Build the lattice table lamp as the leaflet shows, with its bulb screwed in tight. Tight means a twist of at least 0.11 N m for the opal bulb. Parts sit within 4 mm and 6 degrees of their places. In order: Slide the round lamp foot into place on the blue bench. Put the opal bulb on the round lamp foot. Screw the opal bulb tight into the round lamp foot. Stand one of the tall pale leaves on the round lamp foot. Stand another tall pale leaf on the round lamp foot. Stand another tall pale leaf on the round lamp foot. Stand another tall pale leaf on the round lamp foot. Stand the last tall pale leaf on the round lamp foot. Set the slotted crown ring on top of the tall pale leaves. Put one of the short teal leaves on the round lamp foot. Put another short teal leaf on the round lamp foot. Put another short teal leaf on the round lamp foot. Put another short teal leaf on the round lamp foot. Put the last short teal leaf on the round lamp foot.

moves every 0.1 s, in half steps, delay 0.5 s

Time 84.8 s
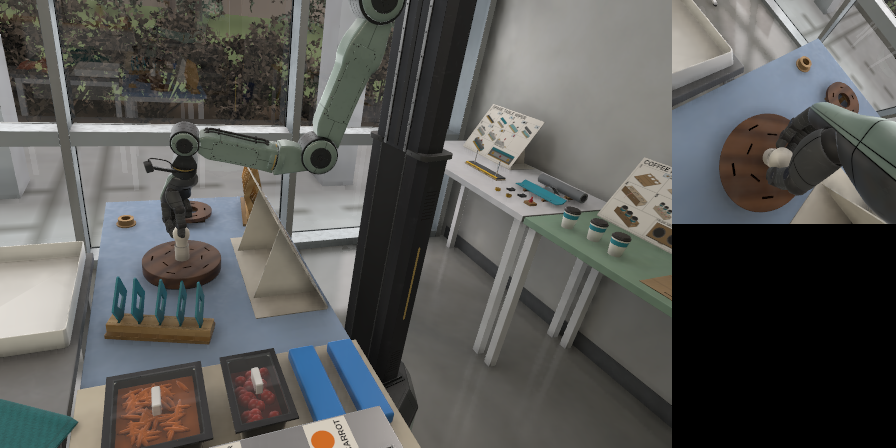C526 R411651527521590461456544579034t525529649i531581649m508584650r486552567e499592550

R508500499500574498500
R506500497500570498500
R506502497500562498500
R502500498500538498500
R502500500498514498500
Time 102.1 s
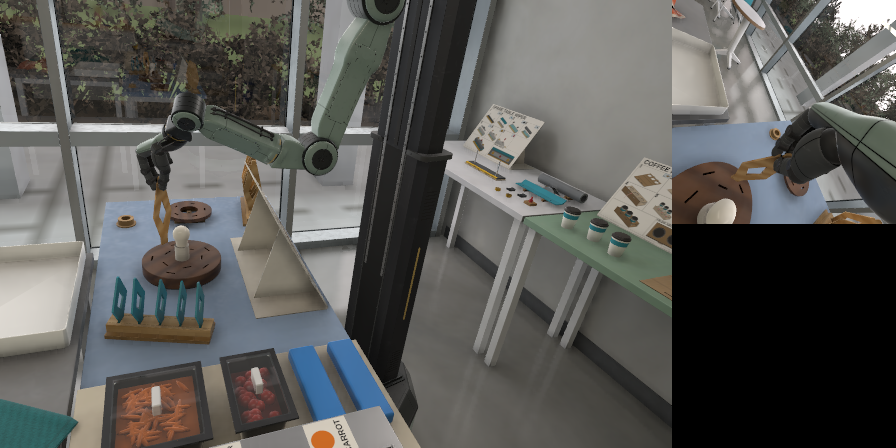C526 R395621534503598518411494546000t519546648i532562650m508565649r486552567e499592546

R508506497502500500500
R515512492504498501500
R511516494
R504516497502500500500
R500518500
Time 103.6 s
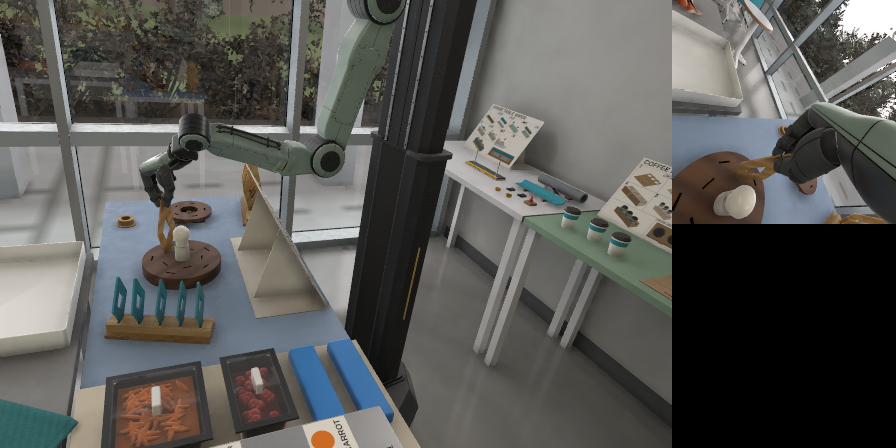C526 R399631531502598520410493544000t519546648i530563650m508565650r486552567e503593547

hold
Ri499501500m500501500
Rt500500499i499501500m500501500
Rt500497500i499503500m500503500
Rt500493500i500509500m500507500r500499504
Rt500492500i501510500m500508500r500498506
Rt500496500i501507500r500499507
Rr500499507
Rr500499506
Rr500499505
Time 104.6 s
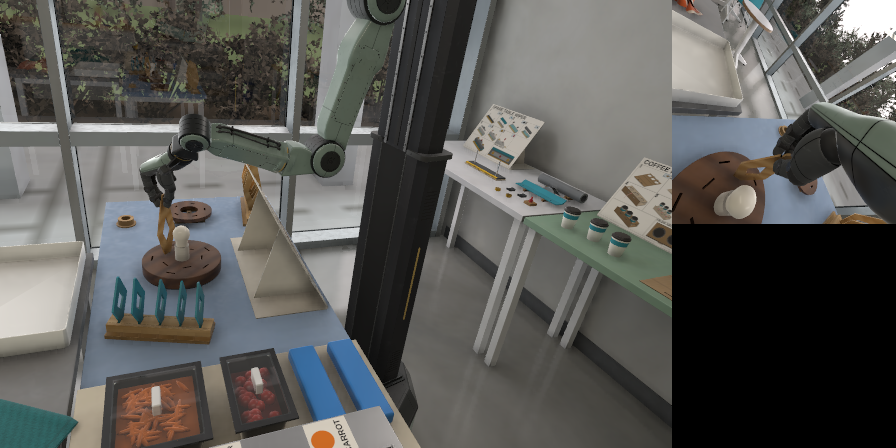C526 R399631531502598520410493544005t519542648i530566650m508568650r486552567e503593547

Rr500499503
R499498496
R494494483
R486488468
R483486462
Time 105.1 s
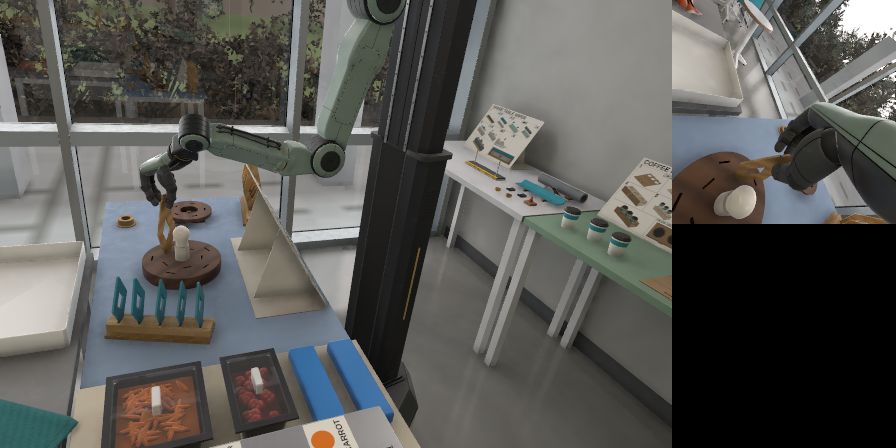C526 R399631531502598520410493544019t519537649i531575650m508575650r487549578e503593547

R485486464
R491488475
R494490485
R497492496498498498500
R501492504
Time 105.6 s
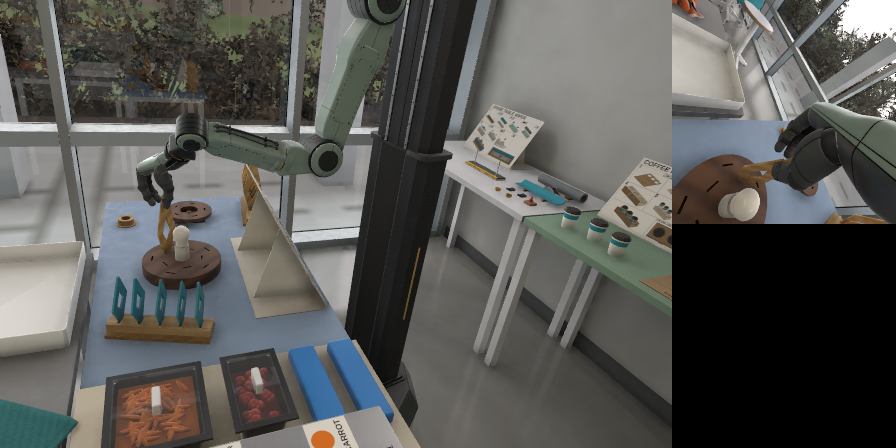C526 R398630528502598520410493544019t519537649i531575650m508575650r487548580e501592545

R504488514496500499500
R507484523494498497500
R511478535493498495500
R514474545493498495500
R516476556495498495500
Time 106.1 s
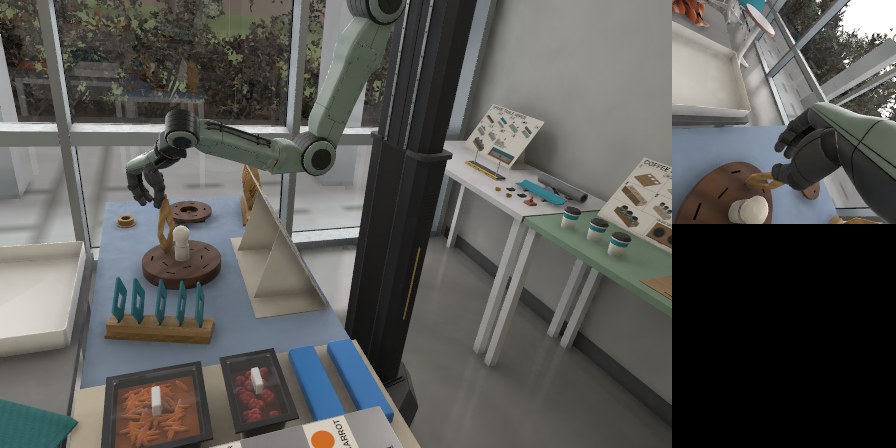C526 R395627521503598519410494544019t519537649i531575650m508575650r487548580e496590541

R518480570501502494500
R520486588507508491500
R522492600513512490500
R523498608519516489500
R527502611520518487500
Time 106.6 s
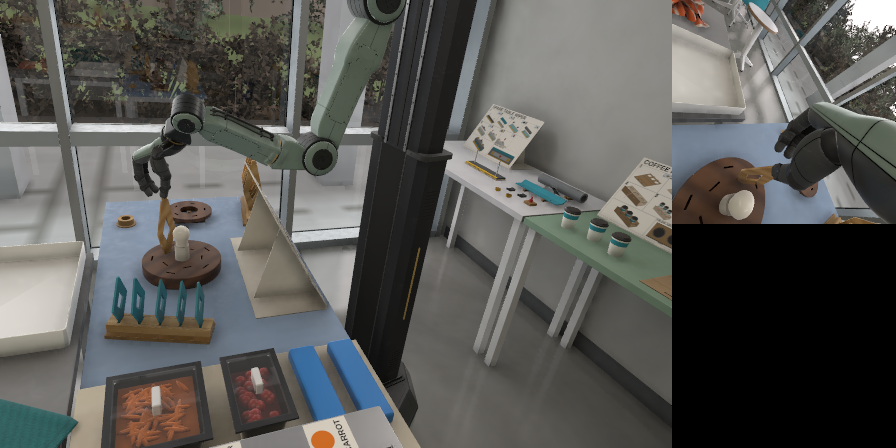C526 R397622529505599514409499542019t519537649i531575650m508575650r487548580e498591545

R531502611522520485500
R535504610522522483500
R531504611522524483500
R528502613520526485500
R524500614518528487500
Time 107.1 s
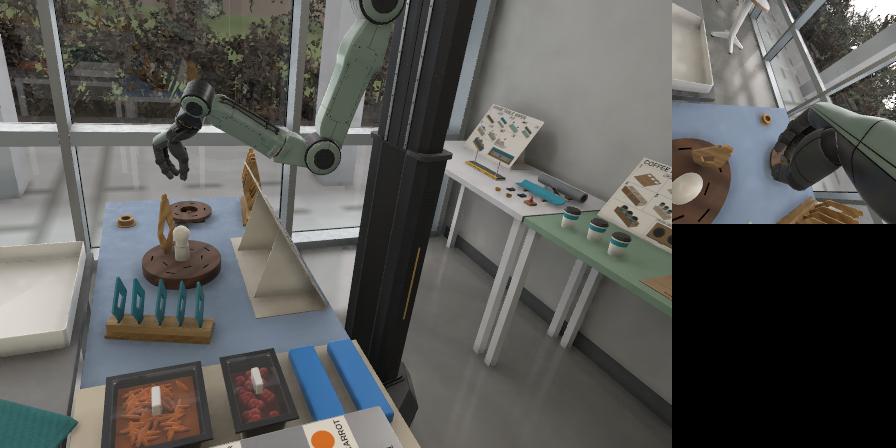C526 R404618554515597520413503550019t519537649i531575650m508575650r487548580e501593551

R522502616516530488500
R520502616515530488500
R520502616513528490500
R520500618511528492500
R522500618509528495500
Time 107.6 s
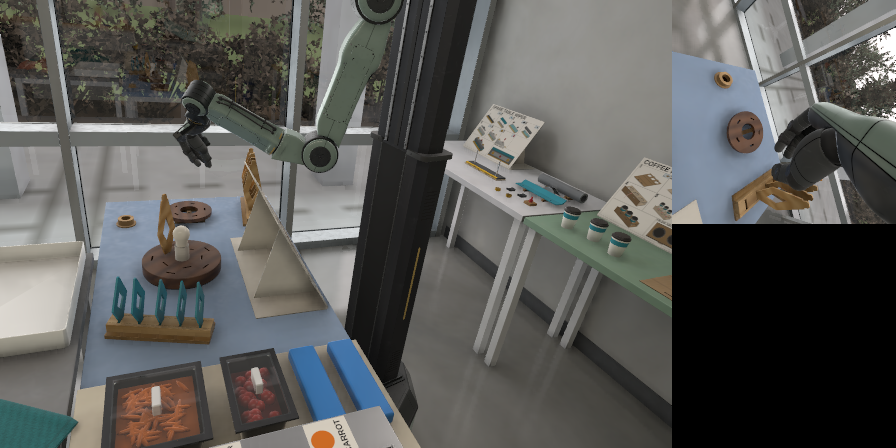C526 R413619586534589531427504568019t519537649i531575650m508575650r487548580e500593556

R524498616509528495500
R526498614507526495500
R526498599508522497500
R525500583506518497500
R521498562504514499500
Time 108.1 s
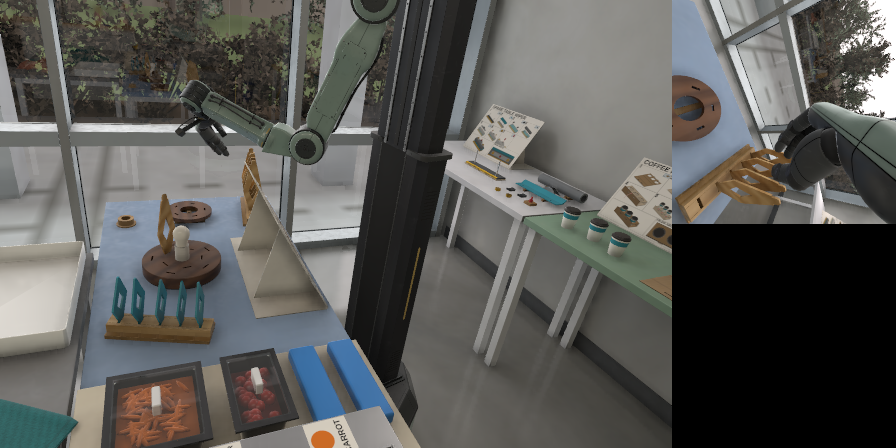C526 R421619621553580527451502587019t519537649i531575650m508575650r487548580e490589566

R514498541504510499500
R507498519
R501500506
hold
hold
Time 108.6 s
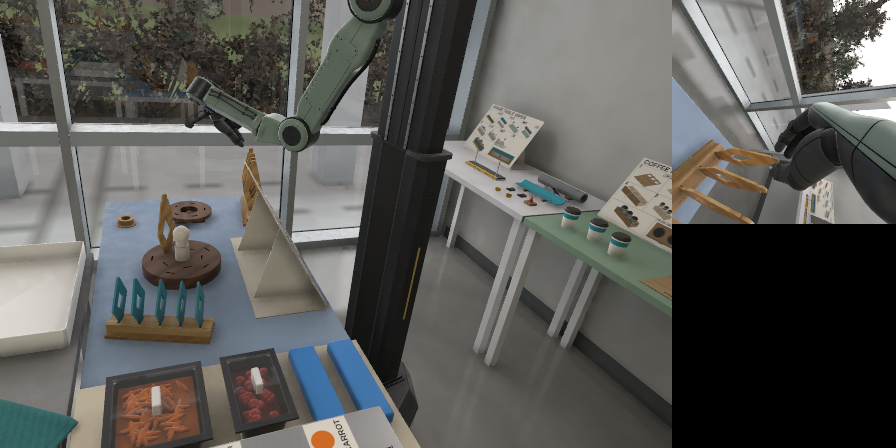C526 R429619648561577518472500596019t519537649i531575650m508575650r487548580e483585576

R508516501i500501500
R517534504
R521544505
R519546504
R517542504
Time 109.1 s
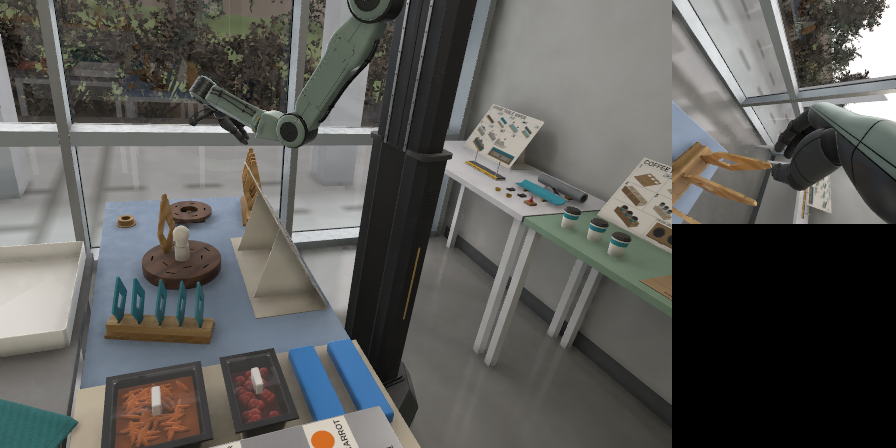C526 R430618652562577517475499597019t519537649i531575650m508575650r487548580e483584577

R512532502
R506518501
hold
hold
hold
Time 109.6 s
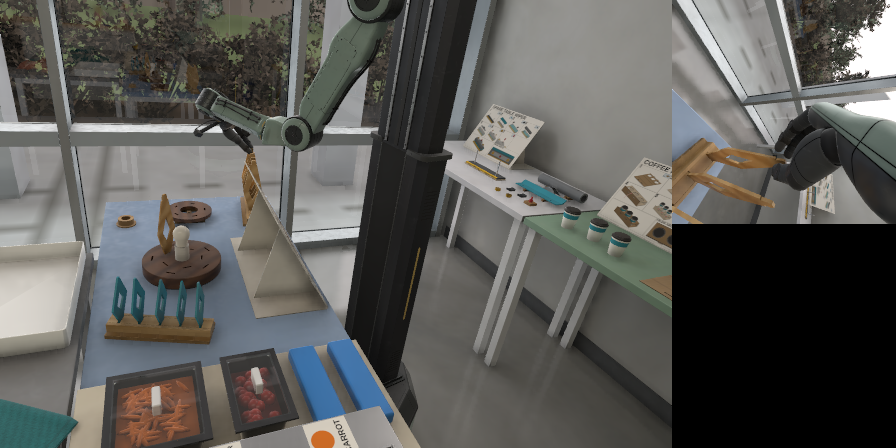C526 R435628653562577517475499597019t519537649i531575650m508575650r487548580e486586576

Rt500503500i500496500m500496500
Rt500505500i500494500m500494500
Ri500494500
Rt500504500i500494500m500494500
Rt500504500i500494500m500494500
Rt500504500i500494499m500494499
Rt500504500i500495499m500495499
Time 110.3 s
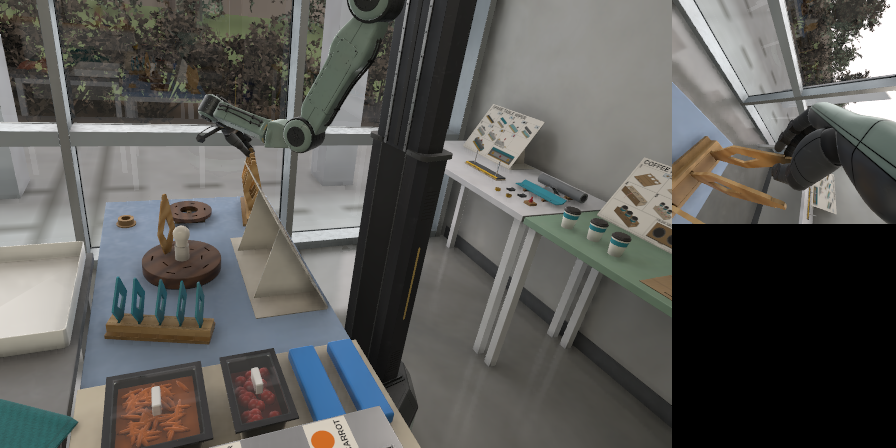C526 R436632653562577517475499597016t519538649i531574650m508573650r487548580e488587576

Rt500502499i500498499m500498499
Rt501510497i499495499m499496498r500500498
R502500500t502517494i498492497m499493496r500500496
R502490500t502519493i498491497m499492496
R500474502t502519493i498491496m499491496r500500496
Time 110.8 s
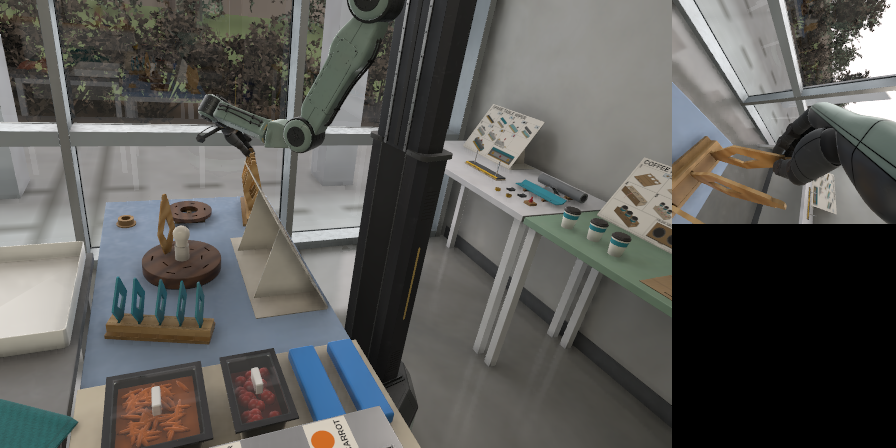C526 R436632653562577517475499597002t519544649i531565650m509565650r487548580e488587576

R498464502r500500497
R500462500r500500497
R500472500r500501497
R500486500
Ri497491497r500501497
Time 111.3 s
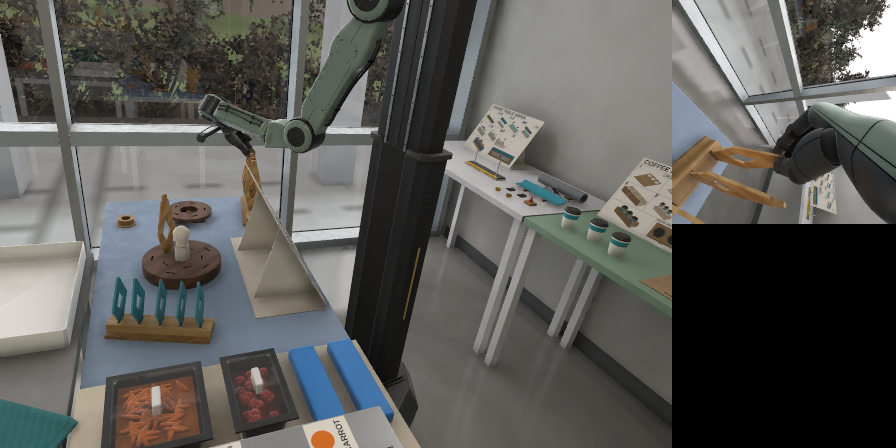C526 R436631653562577517475499597000t519545648i531563650m508564650r487548576e488587576

R500500500
Rr500501497
R493498491502494500500
R479494477504480501500
R462490455506466503500r500502499
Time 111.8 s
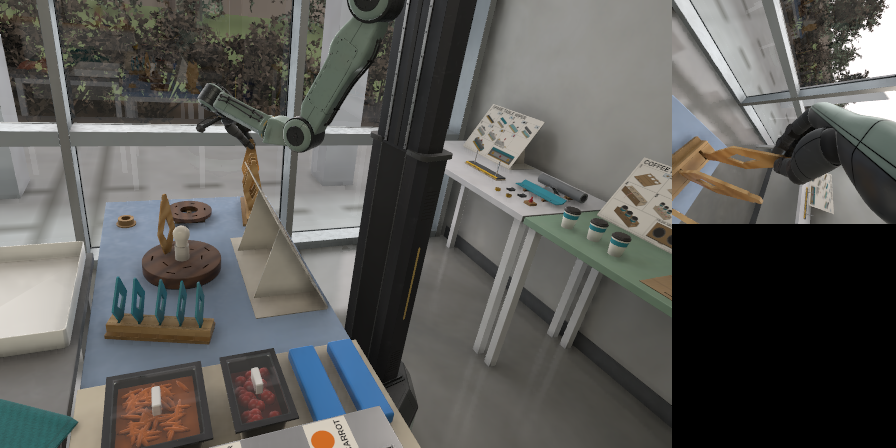C526 R436623653562577517475499597000t519546648i531563650m508564650r487549572e488587576

R444486431509452505500
R436482414509446505500
R435482408506446503500
R435484406505448503500
R439486405503452506500
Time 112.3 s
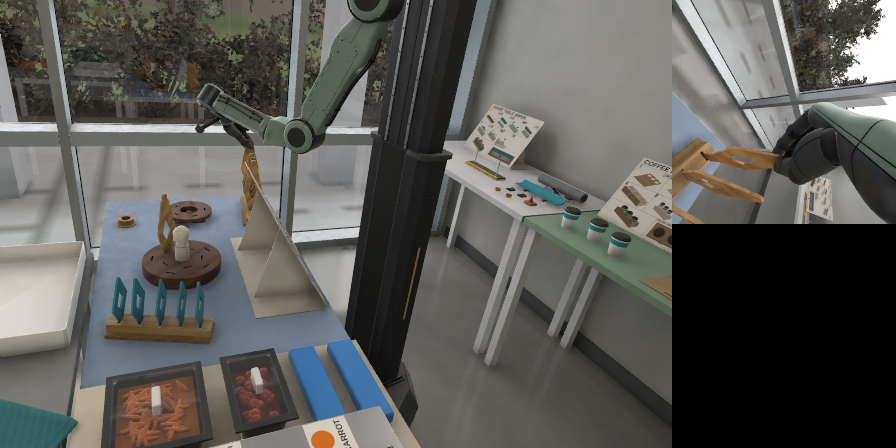C526 R432622650559577525465496594000t519546648i530563650m508563650r487550568e491589572

R442486403501456506500
R446488400501458504500
R448490396499458504500
R451494396498460502500
R455496395496462503500
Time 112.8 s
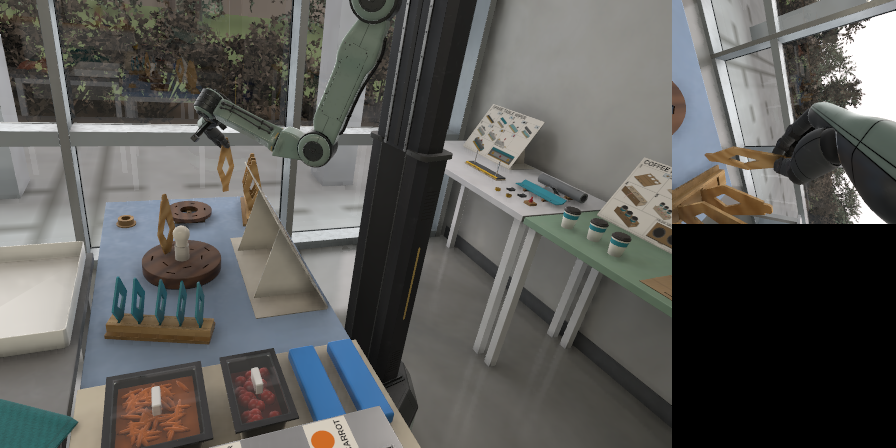C526 R415618630539576553428489568000t519546648i530563650m508563650r487552567e500592563

R459496395494462503500
R463496392494464503500
R469498389494466503500
R475498388494464501500
R481500390496464501500
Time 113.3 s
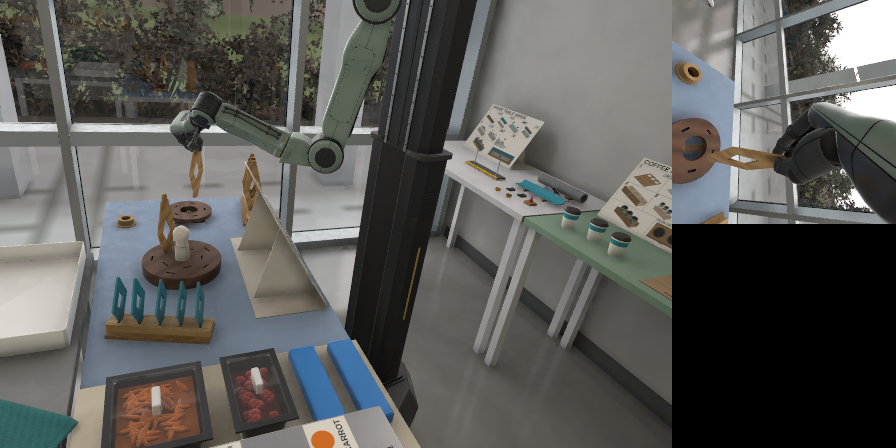C526 R398615599509576564406486531000t519546648i530563650m508563650r487552567e506594557

R487500389496464501500
R493500386496462501500
R501502387496462499500
R509504386496462499500
R517506389498458498500
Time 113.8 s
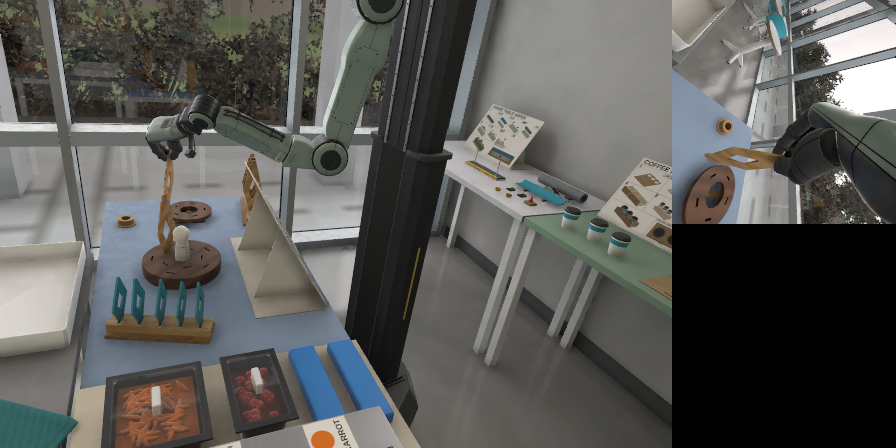C526 R388614569486578561401484497000t519546648i530563650m508563650r487552567e507594554

R528512391502454498500
R541520404506454497500
R552528422510452497500
R551530443510458497500
R539524462508470497500
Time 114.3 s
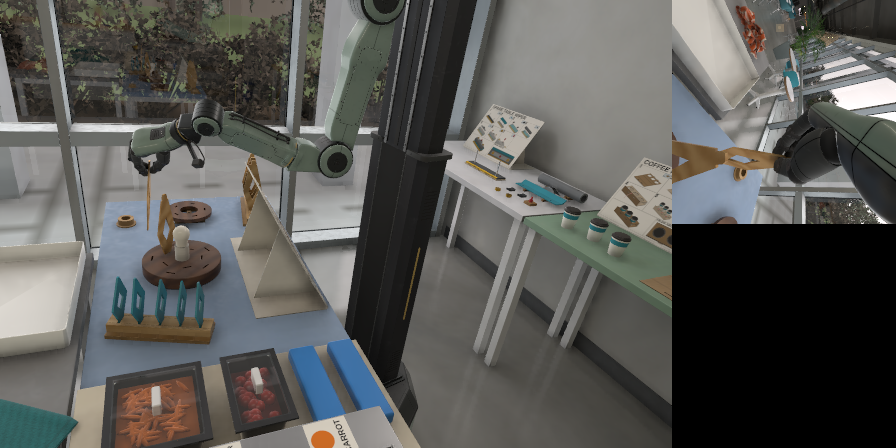C526 R386614540468579552407485467000t519546648i530563650m508563650r487552567e510595552

R530516484504480499500
R525514503502488500500
R517510510
R509506507
hold
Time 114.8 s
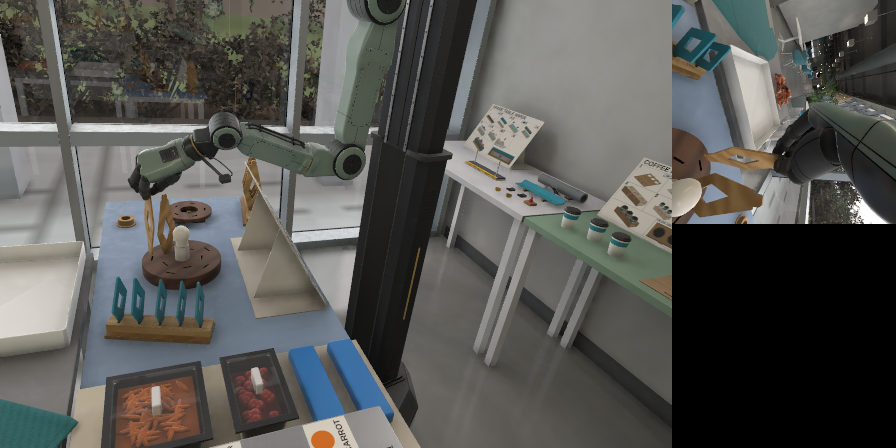C526 R397619515450577541429491430000t519546648i530563650m508563650r487552567e519596554

R500500500500500498500
hold
hold
R505506505497496496500
R509512509497494494500
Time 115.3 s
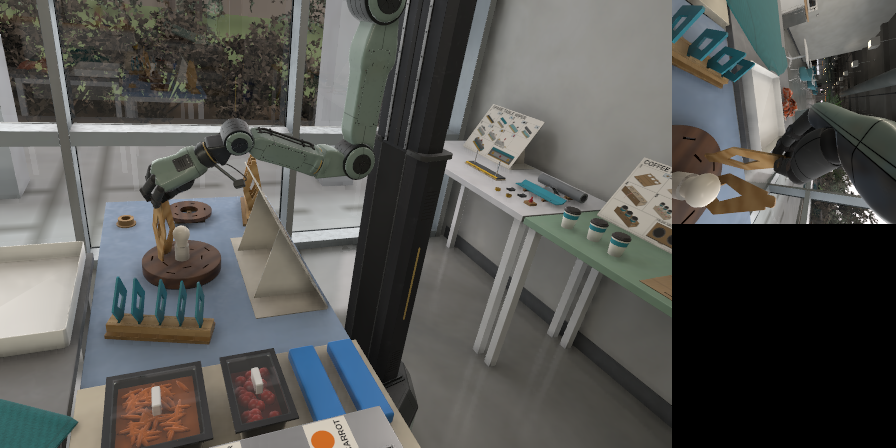C526 R403622514446576537436493423000t519546648i530563650m508563650r487552567e525596557

R509514507
R505516503
R500518500
R500522500
R500526500
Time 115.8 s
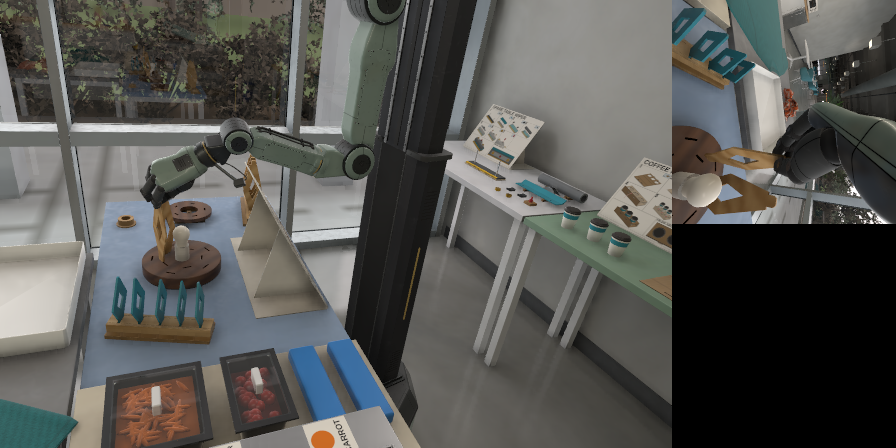C526 R403623514447577536437493422000t519546648i530563650m508563650r487552567e525596557

R500524500
R500514500
hold
hold
Rt501514495i499493497m500494497
